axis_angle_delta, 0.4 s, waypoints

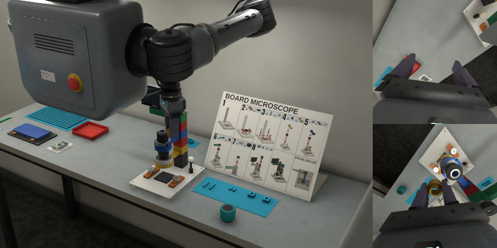R 307 -47 224, 0 0 -100, 59 81 0, 35. L 454 276 237, 0 0 -100, -83 -56 0, 94. Base. Camera -789 -844 914, 74 50 -44, 55 -83 -2

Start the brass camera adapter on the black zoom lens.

right position: 1.5 5.1 0.5; rotation: 0.01 0.01 1.00 20.2; gripper: 2.5
left position: 0.0 0.0 0.0
base: 0.0 0.0 0.0
